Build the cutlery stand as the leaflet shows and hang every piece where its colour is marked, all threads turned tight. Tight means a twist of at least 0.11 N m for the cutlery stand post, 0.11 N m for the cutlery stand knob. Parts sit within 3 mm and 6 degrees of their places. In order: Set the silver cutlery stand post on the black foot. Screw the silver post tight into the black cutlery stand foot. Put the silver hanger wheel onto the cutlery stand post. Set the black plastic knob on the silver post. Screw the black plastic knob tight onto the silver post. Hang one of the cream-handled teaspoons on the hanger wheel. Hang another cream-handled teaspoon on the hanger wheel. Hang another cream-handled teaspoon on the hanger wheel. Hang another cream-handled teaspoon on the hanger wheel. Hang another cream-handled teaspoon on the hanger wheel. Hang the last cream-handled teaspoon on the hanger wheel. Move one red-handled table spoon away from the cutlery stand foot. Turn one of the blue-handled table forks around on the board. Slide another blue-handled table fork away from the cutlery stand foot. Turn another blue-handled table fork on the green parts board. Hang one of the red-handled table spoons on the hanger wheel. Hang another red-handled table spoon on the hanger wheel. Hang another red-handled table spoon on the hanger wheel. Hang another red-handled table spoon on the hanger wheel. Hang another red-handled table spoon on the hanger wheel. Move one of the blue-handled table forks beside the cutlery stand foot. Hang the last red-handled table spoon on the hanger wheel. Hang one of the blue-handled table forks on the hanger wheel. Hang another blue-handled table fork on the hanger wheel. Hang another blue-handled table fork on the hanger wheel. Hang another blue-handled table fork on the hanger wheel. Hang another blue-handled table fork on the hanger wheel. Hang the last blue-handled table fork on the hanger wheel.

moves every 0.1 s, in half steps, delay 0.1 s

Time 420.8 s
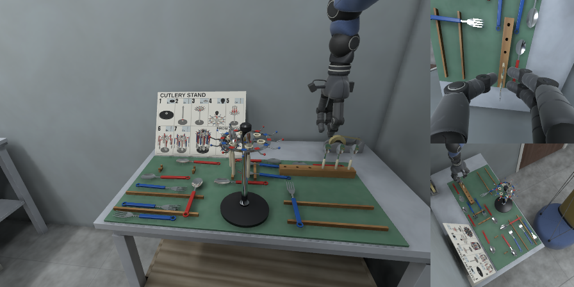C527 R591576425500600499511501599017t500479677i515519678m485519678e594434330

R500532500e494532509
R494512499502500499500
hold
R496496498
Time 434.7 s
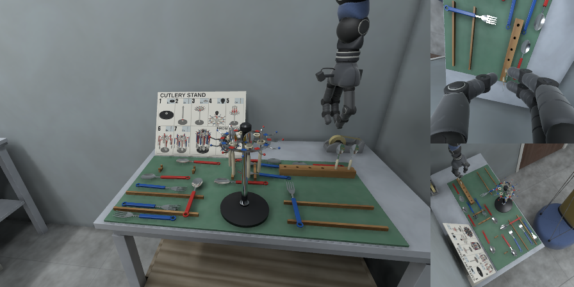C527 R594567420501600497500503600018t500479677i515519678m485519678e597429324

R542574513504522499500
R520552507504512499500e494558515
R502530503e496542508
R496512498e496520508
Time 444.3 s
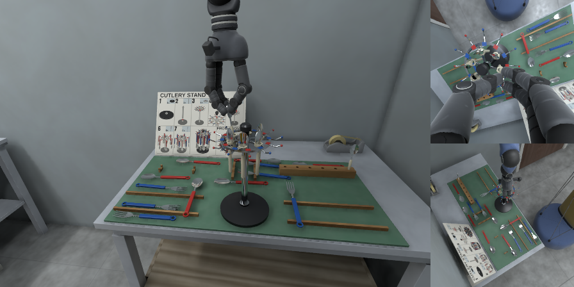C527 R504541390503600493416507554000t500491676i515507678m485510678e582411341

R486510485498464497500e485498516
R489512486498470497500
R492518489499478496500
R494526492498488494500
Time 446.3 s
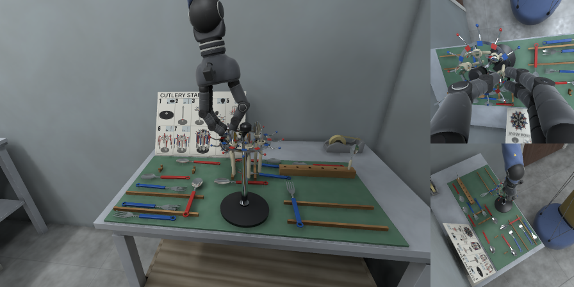C527 R503553387515598490406517528007t500485677i515514678m485515679e572414352

hold
Rm500499500
R496492498
R494482499
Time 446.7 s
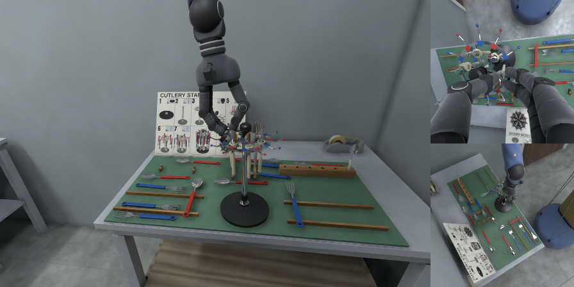C527 R503553387515598490406517528008t500484677i515514678m485515679e572414352

R500468503500502500500e507482490
R508452507503506500500e515474479
R527444513503512500500t500495500i500505500m500505500e528472464
R554442520504520502500e544474445
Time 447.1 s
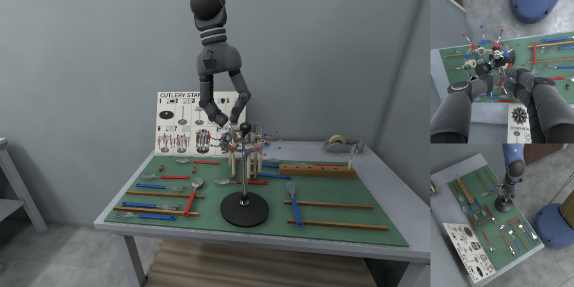C527 R504545388514599491407516532008t500484677i515514678m485514679e573410350

R583450525507530502500e561484428
R605460531510536503500e566500421
R618472535510540503500e566510418
R618484535507540502500e556516428
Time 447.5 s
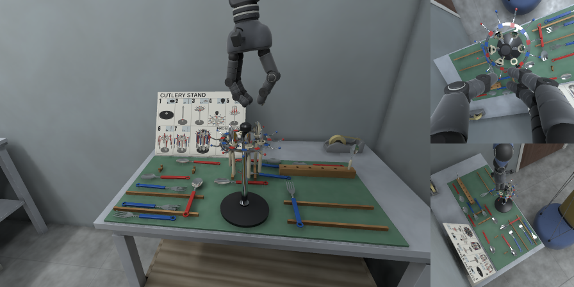C527 R524536394510599493416512553017t500479677i515519678m485519679e585406335

R619496536507540502500e546522438
R617506538508538501500e541526445
R618516535507538500500e534530455
R618526535506540501500e525532469
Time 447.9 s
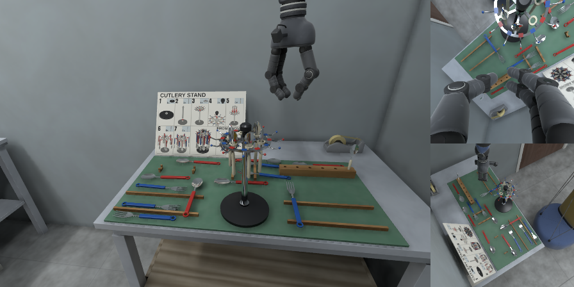C527 R550536403505600496435507576017t500479677i515519678m485519679e596410321

R617538533506542501500e519534479
R614548533506542501500
R609556534506540501500
R605562531504540499500
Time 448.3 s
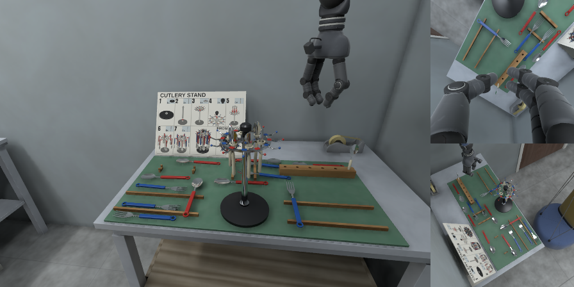C527 R576545410501600497462503592017t500479677i515519678m485519679e600417316

R601568529504540499500e497546517
R599574529504540499500e494548522
R590578528506538498500e488558531
R583582525505538496500e483560537
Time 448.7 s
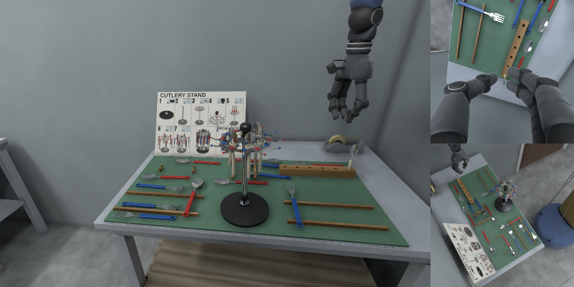C527 R599561417499600498491502600017t500479677i515519678m485519679e600426319

R568580522503532498500
R549572516503524498500e486580528
R526556508503514498500
R510538500503506498500
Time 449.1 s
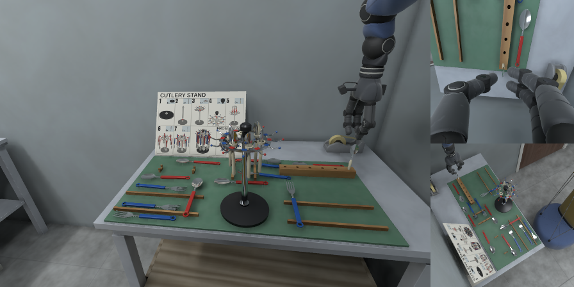C527 R613578422499600499513501599017t500479677i515519678m485519679e597439325

R500518500
R494504499502500499500
R494498499
hold
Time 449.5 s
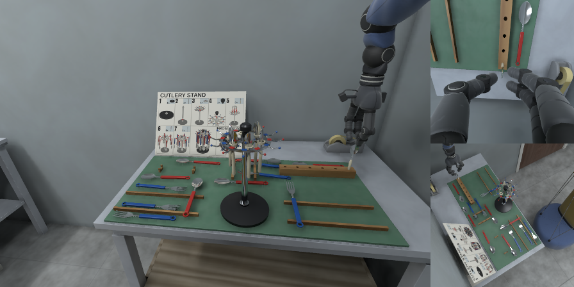C527 R614582422500600500515500599017t500479677i515519678m485519679e596444326

hold
R499506498
R499514498
R499522498
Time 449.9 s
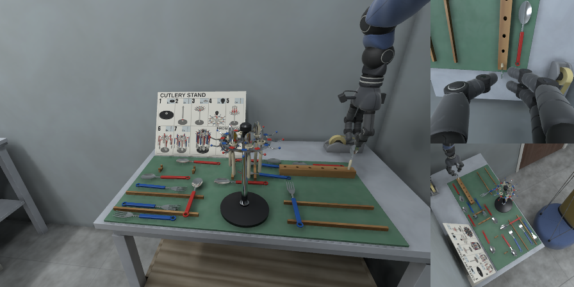C527 R614584422500600500514500599017t500479677i515519678m485519679e596444326

R500528500
R497524500
R496516498
R499504498
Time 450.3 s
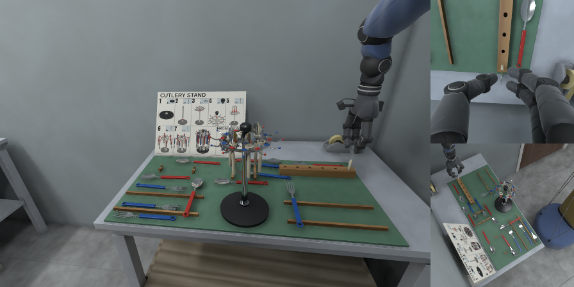C527 R614590422500600500514500599017t500479677i515519678m485519679e595448328

hold
hold
R496496498t500504500i500495500m500495500
Rt500505500i500494500m500494500
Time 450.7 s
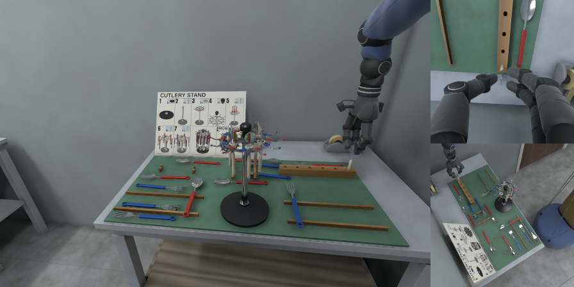C527 R614590422500600500514500599017t500479677i515519678m485519679e595449328

Rt500505500m500494500
Rt500505500i500494499m500493499
Rt500505500i500494499m500494499
Rt500505500i500495500m500494500
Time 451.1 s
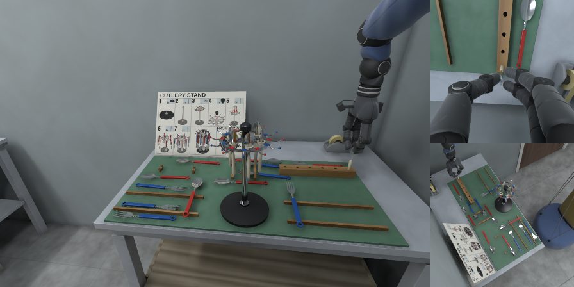C527 R614591422500600500514500599003t500486677i515512678m485511678e595449328

R498494497t500505500i500496500m500496500
R498486497t500502499i500499499m500498499
R499474498t500507496i500495497m500495497
R497458500t500511494i500492496m500492496
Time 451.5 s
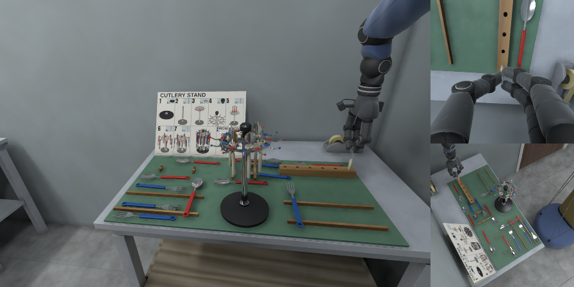C527 R614589422500600500514500599000t500489677i515509678m485508678e595449328

R496448498t500512494i500491496m500491496e500478503
R496456495
R499466498
R498484497
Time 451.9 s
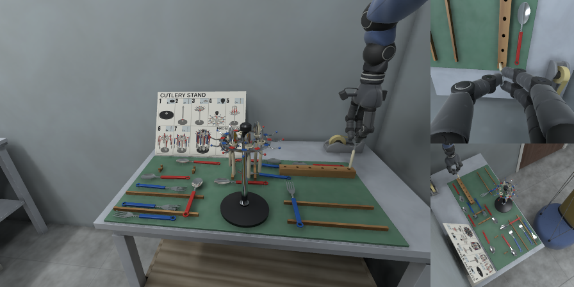C527 R614580422500600500514500599000t500490675i515508677m485507677e597443325

R497492500
hold
hold
R488482501
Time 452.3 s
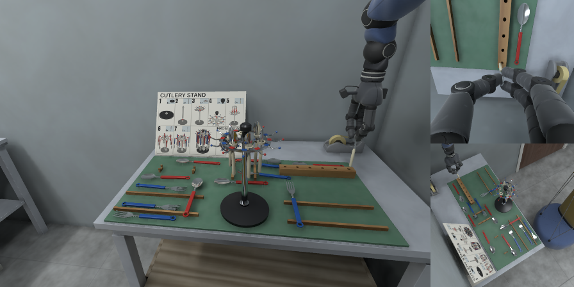C527 R614579422500600500514500599000t500490675i515508677m485507677e597443325

R478466507
R459448518500498500500
R440436527500494500500
R420428537500492500500e481468531
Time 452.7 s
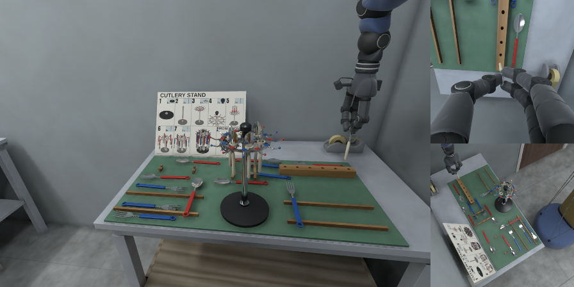C527 R608572426500600500513500599000t500490675i515508677m485507677e597440325

R405422540500494500500e476464535
R397422536500494500500e473464537
R395426530500492500500
R392424523498492501500
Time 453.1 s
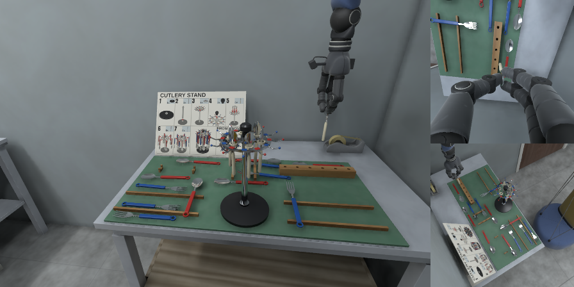C527 R588556434501600501508499600000t500490675i515508677m485507677e594431330

R391430514498492501500
R386430507500492500500e479468523
R386432497500492500500e481468519
R384434484498492501500e481472519
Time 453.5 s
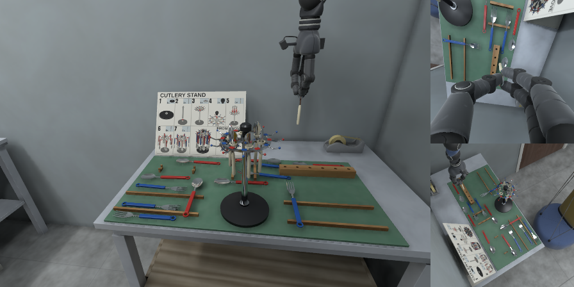C527 R565541437501600502502498600000t500490675i515508677m485507677e590423334

R384436474498492501500e485474514
R387440465500492503500e489474508
R389444451498492501500
R396450437498492501500
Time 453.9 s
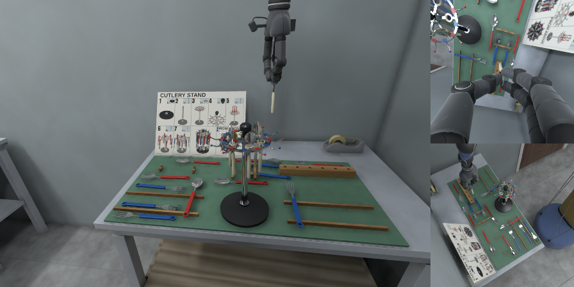C527 R540528431501600502496498600000t500490675i515508677m485507677e587416336

R405456426498492501500
R413466410500492503500e512484479
R426472400498492501500e515482474
R443486396498492501500e513462468
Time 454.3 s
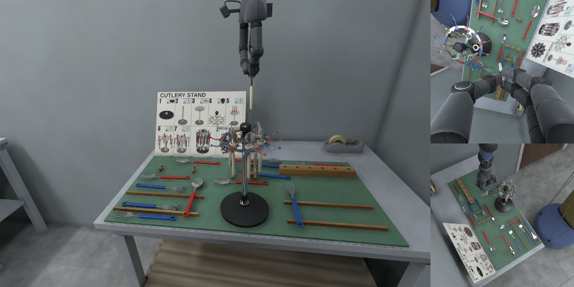C527 R521520414501600503490497599000t500490675i515508677m485507677e588411333

R456502401498494501500e506450471
R473516423497496502500e508472477
R484526447e513502483
R493528473
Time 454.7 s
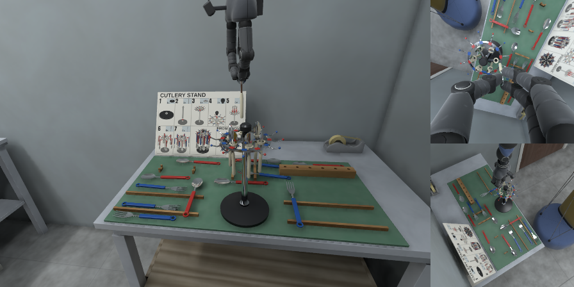C527 R513521396501600503485497599000t500490675i515508677m485507677e590403328

R498520491
R498510497m500491496
hold
hold
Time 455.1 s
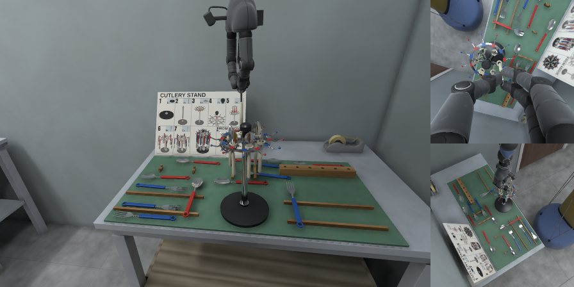C527 R513526394500600502486498599000t500490675i515508677m485507677e591405327

hold
hold
R500500500
R502502499500504500500
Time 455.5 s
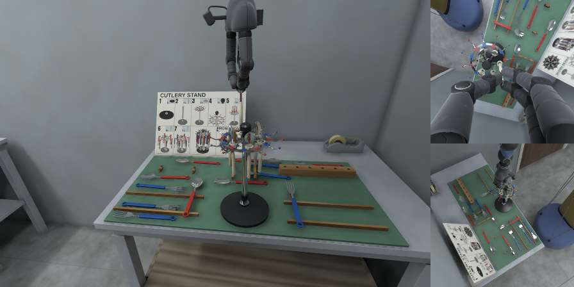C527 R512525393500600502486498599000t500490675i515508677m485507677e591405327

R500504497500506500500
R498504497502506499500
R498504497
R498504497
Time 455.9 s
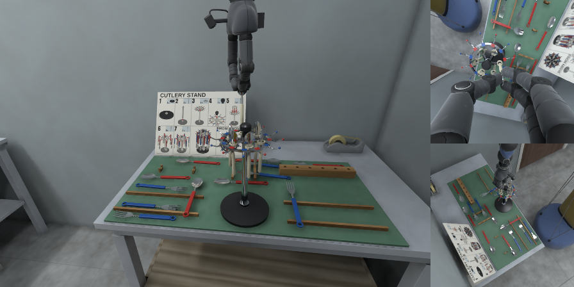C527 R513527393500600502489498599000t500490675i515508677m485507677e591406327

R499506498
R497508500
R496508498
R498506497
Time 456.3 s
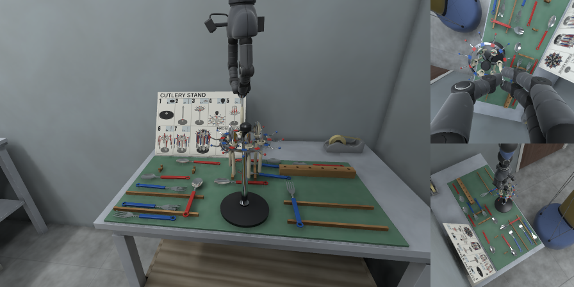C527 R513529394501600503489498599000t500490675i515508677m485507677e591407327

R498502497
hold
hold
R496502498498500501500
R497512500497500500500
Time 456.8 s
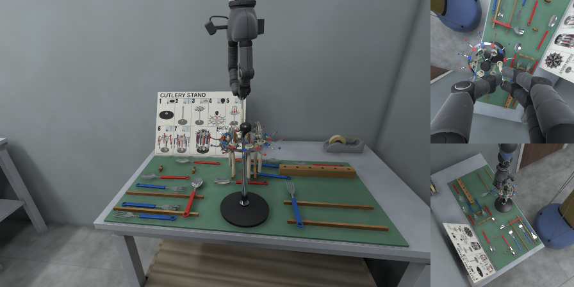C527 R513530393501600503489497599000t500490675i515508677m485507677e591408328

R498524501494500499500
R497534502492500499500e488514524
R497544502492500499500e483520530
R497550500492500499500e484526529
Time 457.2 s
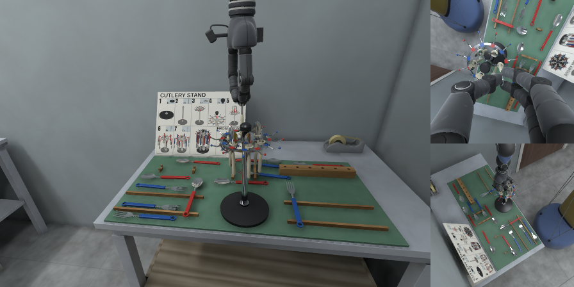C527 R513535394500600498489502599000t500490675i515508677m485507677e589410331

R499550498489500498500
R498546497489500498500
R498540497490500500500
R498534497492500499500
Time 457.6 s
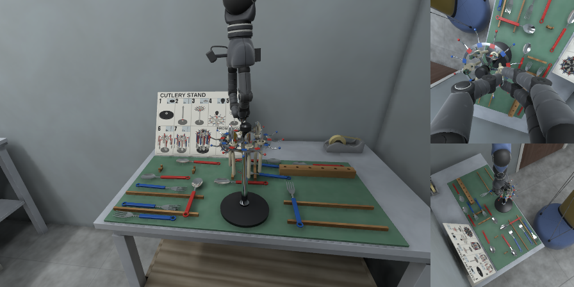C527 R513547394501599490489510599000t500490675i515508677m485507677e585415339

R498520497494500499500
R496512495
hold
R498498497499500498500t500508497i500494498m500493497
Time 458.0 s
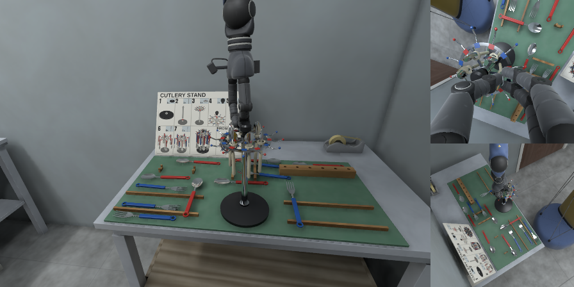C527 R513552394502599485489515598000t500490675i515508677m485507677e583419342

Rt500503499i500498499m500497499
R497498500500500500500t500499500i500501500m500501500
R499498498t500498500i500502500m500502500
Rt500497500i500503500m500503500
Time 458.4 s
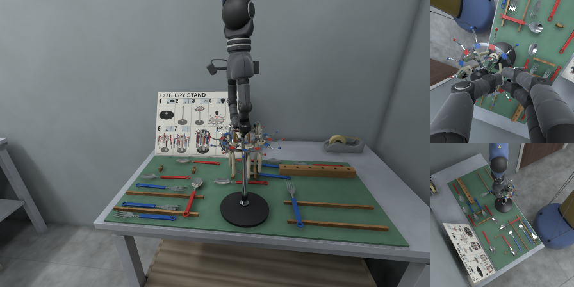C527 R513553394502599485489516598000t500489676i515509677m485508678e583419342

Rm500503500
hold
Rt500499500i500502500m500503500
Rt500499500m500503500
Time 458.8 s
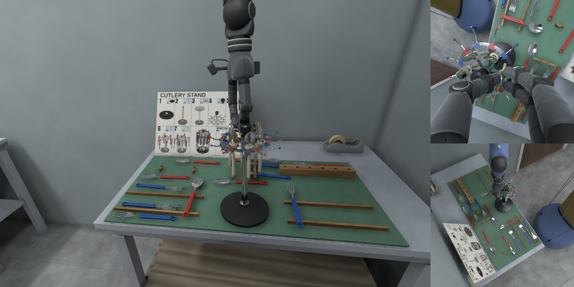C527 R513553393502599485489515598002t500487676i515511677m485511678e583419342

hold
hold
hold
R497486500
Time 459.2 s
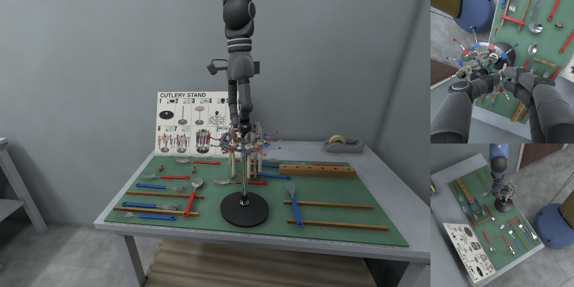C527 R513553394502599485489515598005t500486676i515513677m485514678e583419342

R497474502500498500500t500499500e497486500
R495462506500492500500i500501500e494474499
R494458512501484502500t500495500i500505500m500505500
R491462522501466504500t500491501i500509501m500509501
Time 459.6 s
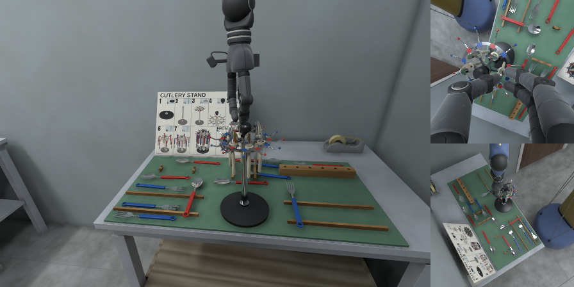C527 R513547395502599485485515598006t500485676i515513677m485514678e582415342

R490472530498450507500
R489484536499436508500m500505500e473482525
R489494538500426510500t500498500i500503500e472484526
R486500538500422510500e470492530
